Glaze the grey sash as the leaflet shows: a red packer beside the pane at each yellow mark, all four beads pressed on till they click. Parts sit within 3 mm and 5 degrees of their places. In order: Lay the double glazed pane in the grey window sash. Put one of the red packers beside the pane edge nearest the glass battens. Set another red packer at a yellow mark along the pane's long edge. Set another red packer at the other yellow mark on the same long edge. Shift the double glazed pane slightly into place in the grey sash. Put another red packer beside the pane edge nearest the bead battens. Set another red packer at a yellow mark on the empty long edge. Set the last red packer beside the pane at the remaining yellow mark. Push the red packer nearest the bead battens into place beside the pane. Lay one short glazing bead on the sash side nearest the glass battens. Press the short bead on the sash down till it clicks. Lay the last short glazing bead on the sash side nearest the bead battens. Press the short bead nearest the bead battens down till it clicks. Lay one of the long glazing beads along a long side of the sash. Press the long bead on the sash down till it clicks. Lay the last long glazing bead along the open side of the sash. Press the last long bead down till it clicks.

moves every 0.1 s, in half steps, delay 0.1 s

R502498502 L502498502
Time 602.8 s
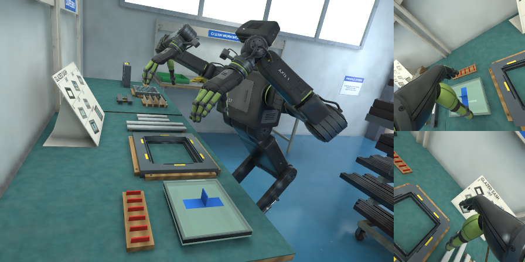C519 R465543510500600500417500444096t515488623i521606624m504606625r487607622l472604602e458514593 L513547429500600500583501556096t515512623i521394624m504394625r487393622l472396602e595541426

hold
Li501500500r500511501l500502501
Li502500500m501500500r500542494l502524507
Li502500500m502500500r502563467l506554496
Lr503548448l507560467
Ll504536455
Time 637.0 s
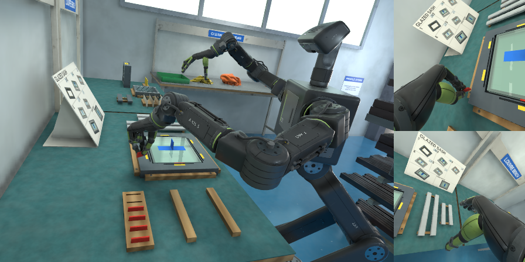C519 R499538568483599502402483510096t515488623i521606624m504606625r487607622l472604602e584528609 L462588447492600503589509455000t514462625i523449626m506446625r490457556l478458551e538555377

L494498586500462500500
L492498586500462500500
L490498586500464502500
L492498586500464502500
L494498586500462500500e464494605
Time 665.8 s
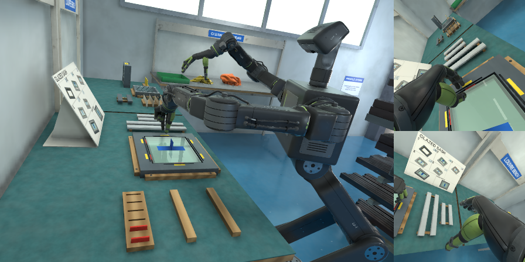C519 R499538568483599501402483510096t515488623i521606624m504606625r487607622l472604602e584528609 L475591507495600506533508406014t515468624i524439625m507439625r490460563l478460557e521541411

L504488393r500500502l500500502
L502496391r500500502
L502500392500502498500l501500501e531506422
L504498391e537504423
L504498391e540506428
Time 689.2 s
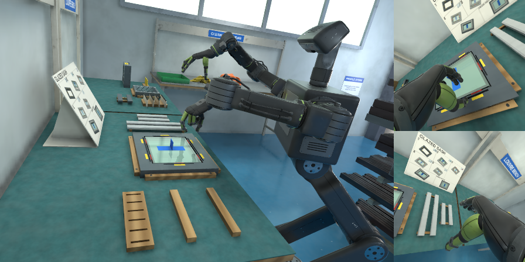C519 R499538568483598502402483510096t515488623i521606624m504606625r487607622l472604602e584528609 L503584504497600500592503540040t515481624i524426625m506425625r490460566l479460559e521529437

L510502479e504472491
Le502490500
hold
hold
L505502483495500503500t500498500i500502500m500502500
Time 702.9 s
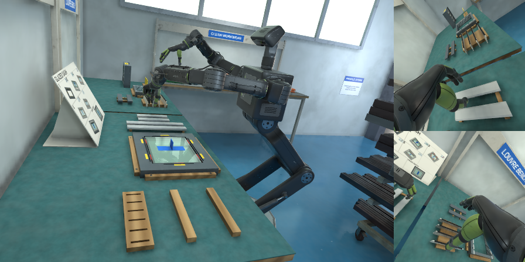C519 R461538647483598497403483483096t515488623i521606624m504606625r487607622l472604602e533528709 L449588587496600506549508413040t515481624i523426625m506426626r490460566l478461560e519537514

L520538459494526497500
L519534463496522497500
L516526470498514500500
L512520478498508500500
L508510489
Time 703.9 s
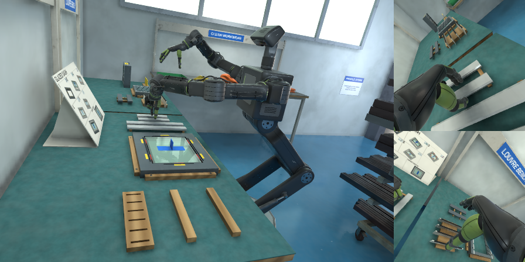C519 R461538647483598497403483483096t515488623i521606624m504606625r487607622l472604602e533528709 L453600577499600503530503405040t515481624i523426625m506426626r490460566l478461560e521546511

L500520498e496506509
L502516498
L502508498
L504504499
hold
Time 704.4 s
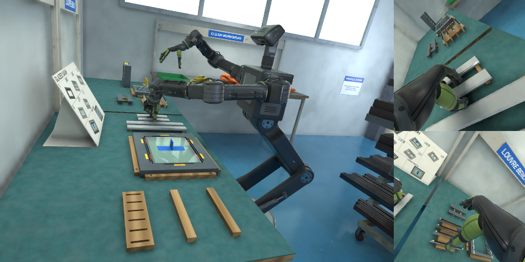C519 R461538647483599497403483483096t515488623i521606624m504606625r487607622l472604602e533527709 L452605577499600503530503405040t515481624i523426625m506426626r490460566l478461560e520547512

hold
Lt500496500i500504500m500506499
hold
Li500504500m500505500
Lt500497500i500504500m500504500
Lt500497500i500504500m500505500
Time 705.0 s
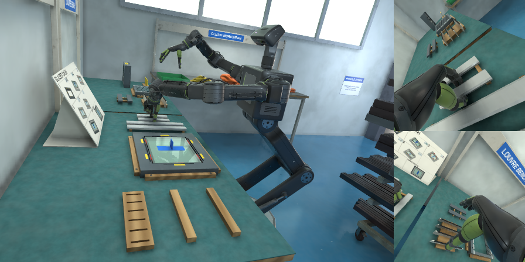C519 R461538647483599497403483483096t515488623i521606624m504606625r487607622l472604602e533527709 L452605577499600503530503405031t515478624i523431625m506432625r490460566l478461560e521547512

Lt500501500i500504500m501500500
Li500502500m500499500
Lt500495499i500501500m500502499l500500499
Lt501489498i500502499m499505498r500500497l501500498
Lt501487498i499504499m500507498l501500497
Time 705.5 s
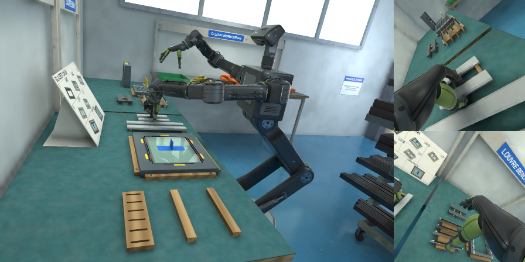C519 R461538647483598497403483483096t515488623i521606624m504606625r487607622l472604602e533527709 L452605577499600503530503405029t515477624i524433625m506433625r490460565l479461559e521547512

L502496498m500506498r500500497
L502484498i499505499r500500497l501500497
L503470496r500500497
L507454483r500500497l500500498
L515444464r500500497l500500498
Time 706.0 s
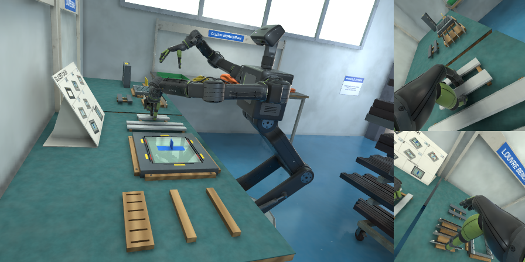C519 R461538647483599497403483483096t515488623i521606624m504606625r487607622l472604602e533527709 L453599575499600503530503405028t515476624i523433625m507434625r490460560l479461555e521544510

L521440441
L526442426t500489498r500499498l500499498e529468440
L533456412e535476433
L536472407e541490432
L534486403r500499499l500499499e544494437
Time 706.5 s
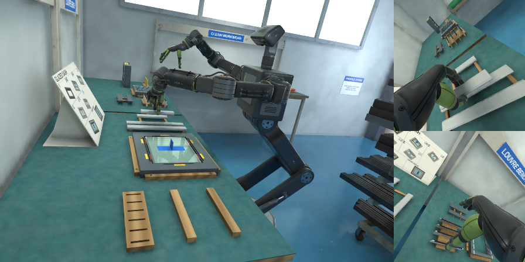C519 R461538647483598497403483483096t515488623i521606624m504606625r487607622l472604602e533527709 L460586555498600503530503405028t515476624i523433625m507434625r490459558l479460552e530537492

L535498401
L536496403
L536496403r499499499l500499499
L537498401e552502453
L535498401e550498459
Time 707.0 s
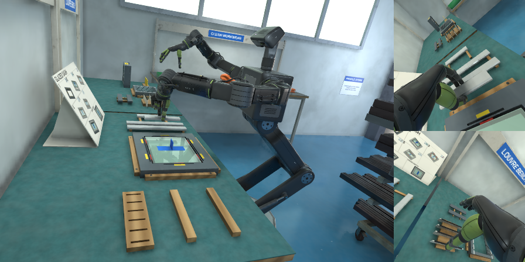C519 R461538647483599497403483483096t515488623i521606624m504606625r487607622l472604602e533528709 L470586527499600503530503405028t515476624i523433625m507434625r490458556l478458551e545539476

L534498405
L536500403
L536498403
L534498403498500500500
Re500500500 L534498403e534496482
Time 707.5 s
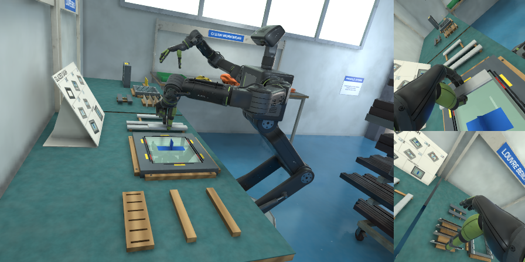C519 R461538647483599497403483483096t515488623i521606624m504606625r487607622l472604602e533528709 L479586500499600503530503405028t515476624i523433625m507434625r490458556l478458551e558540467

L534498403e529494485
L536496403e527500487
L536498403e524504490
L534502405e513502494
L534510407e507504497
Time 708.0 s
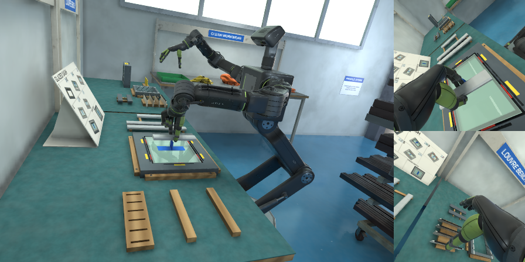C519 R461538647483598497403483483096t515488623i521606624m504606625r487607622l472604602e533528709 L488587473499600503530503405028t515476624i523433625m507434625r490458556l478458551e565540463

L533526412e500510500
L531540422e491512502
L520538447e487512506
L512528470e487512506
L507516487e497510506
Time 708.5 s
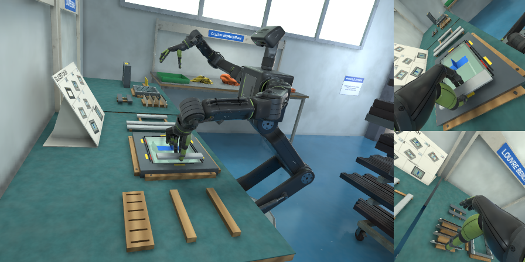C519 R461538647483599497403483483096t515488623i521606624m504606625r487607622l472604602e533528709 L494596455499600503530503405028t515476624i523433625m507434625r490458556l478458551e563543464

hold
hold
hold
hold
hold
L501496504
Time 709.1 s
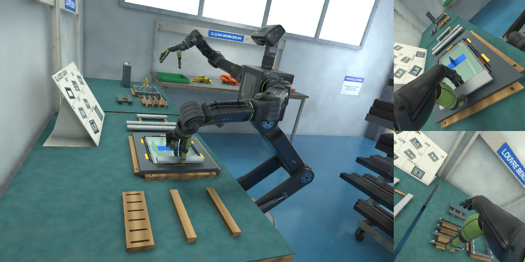C519 R461538647483599497403483483096t515488623i521606624m504606625r487607622l472604602e533527709 L494597454499600502530502405028t515476624i523433625m507434625r490458556l478458551e563544464

hold
hold
L502496502
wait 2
L499504504500502500500
L499510508498502500500
L499510508
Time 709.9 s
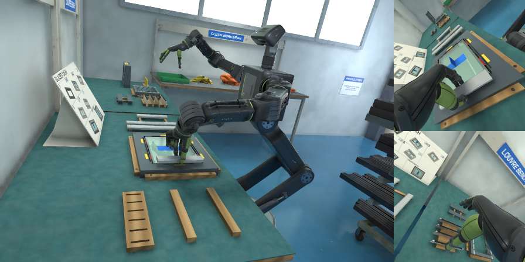C519 R461538647483598497403483483096t515488623i521606624m504606625r487607622l472604602e533527709 L494597455499600502529502404028t515476624i523433625m507434625r490458556l478458551e563544464

L502506502
L502502500
L502502500
hold
hold
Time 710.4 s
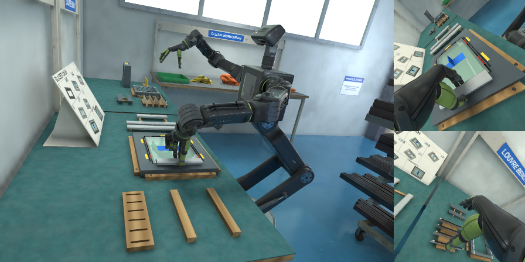C519 R461538647483599497403483483096t515488623i521606624m504606625r487607622l472604602e533527709 L494600456499600502529502404028t515476624i523433625m507434625r490458556l478458551e563545464

hold
L502498502t500495499i500502499m500503499
Lt500499500i500501500m500501500
Lt500502500i500498500m500498500
Lt500504500i500496500m500496500
Lt500505500i500493500m500492500r500501502l500501501
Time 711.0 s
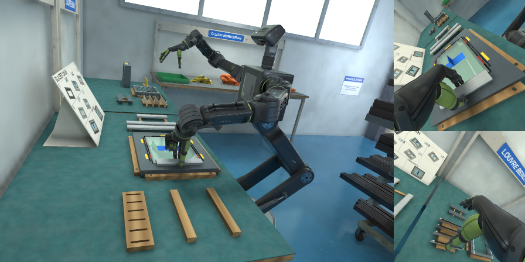C519 R461538647483599497403483483096t515488623i521606624m504606625r487607622l472604602e533527709 L494600456499600502529502404033t515479624i523431625m507431625r490458556l478458551e563545464

Lt500503500m500494500r501503503l501502505
Lt500501500i500497500r500501506l500501503
Lt500499500r500500504l501501505
L502490500r500501503l500500503
L502478500r500500502
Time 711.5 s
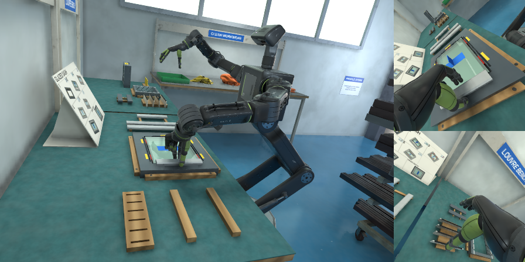C519 R461538647483599497403483483096t515488623i521606624m504606625r487607622l472604602e533527709 L494599456499600502529502404040t515481625i523426625m507425625r490460562l478460557e563545464

L504472491r500500502l500500502
L509474471r500500502
L513486464r500500502
L511504472r500500502l501501501
L507518483
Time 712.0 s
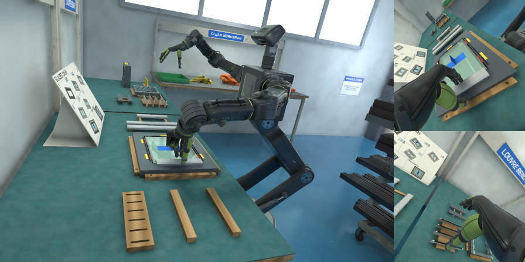C519 R461538647483598497403483483096t515488623i521606624m504606625r487607622l472604602e533527709 L496595449499600502530502404040t515481625i523426625m507425625r490460565l478460559e560544466

L505524495
L504522501
L502530498498500498500
L503532496i501498501
hold
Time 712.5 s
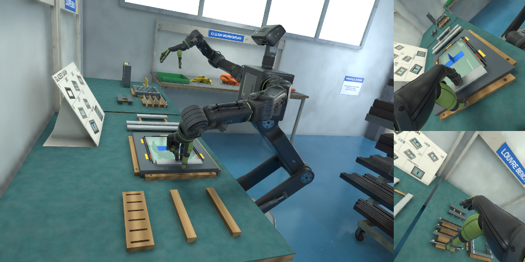C519 R462538648483598497403483483096t515488623i521606624m504606625r487607622l472604602e533527709 L496597449498600504529504405037t515481625i523429624m506428624r490460566l479461560e557546467

Li501496502m500496502
Li501495502
Li501494503m500495503
L503514493m500494503
L503486494i502493502
L498466510i502493501m500495502
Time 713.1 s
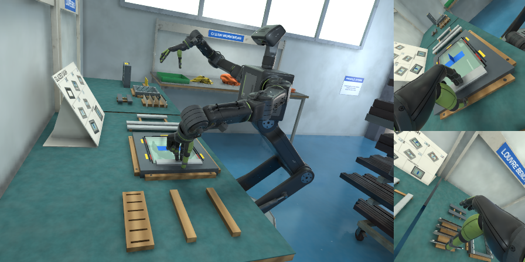C519 R461538647483599497403483483096t515488623i521606624m504606625r487607622l472604602e533527709 L496596448500600503529503404041t515481625i524424627m506424626r490460566l479461560e558545467

Re502500500 L489452537i500499500m500498500e527472485
L482456564i499503499m500502499
L476470587m500503498
L467482600
L466492604
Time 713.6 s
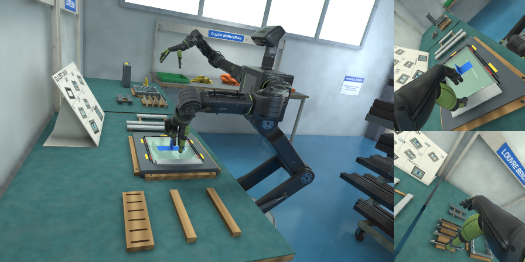C519 R462538647483598497403483483096t515488623i521606624m504606625r487607622l472604602e533527709 L490588466500600501529501404040t515481625i524425626m506425625r490460566l479461560e564541464

Re500500500 L466498604e491496504
L467498602e486496508
Re496508499 L467496602e475498514
L468498604e471500515
L466498604e464498520
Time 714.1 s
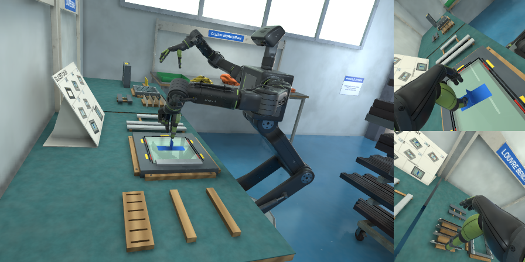C519 R461538647483599497403483483096t515488623i521606624m504606625r487607622l472604602e533528709 L481588495500600501529501404040t515481625i524425626m506426625r490460566l479461560e559540466

L466498604e461498523
L469498602502498502500e456494526
L469498602
L467496600
L467498602
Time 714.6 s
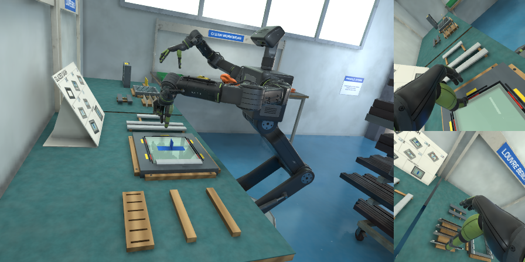C519 R461538647483598497403483483096t515488623i521606624m504606625r487607622l472604602e533528709 L471588523500600502530502405040t515481625i524425626m506426625r490460566l479461560e546539474

L467500602e444498549
L467498602e447490553
L469498600
L469500600
L467496600
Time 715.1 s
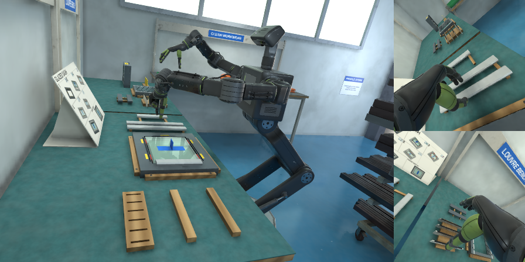C519 R461538647483599497403483483096t515488623i521606624m504606625r487607622l472604602e533528709 L461588552500600502530502405040t515481625i524425626m506426625r490460566l479461560e531538490

L469496600e453494577
L469500600e456494583
L467504600502498502500e459504588
L470516596
L472534586
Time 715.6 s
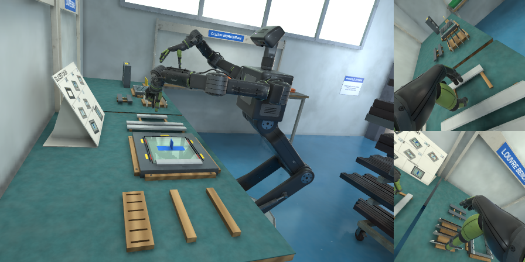C519 R461538647483598497403483483096t515488623i521606624m504606625r487607622l472604602e533528709 L452589580499600502531502405040t515481625i524425626m506426625r490460566l479461560e520539513

L479544569
L488538544
L494524521
hold
L502500498
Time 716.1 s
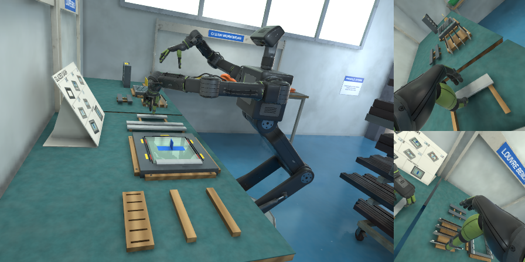C519 R461538647483599497403483483096t515488623i521606624m504606625r487607622l472604602e533528709 L448598592499600502531502405040t515481625i524425626m506425625r490460566l479461560e517545526

hold
hold
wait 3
L503498496
hold
hold
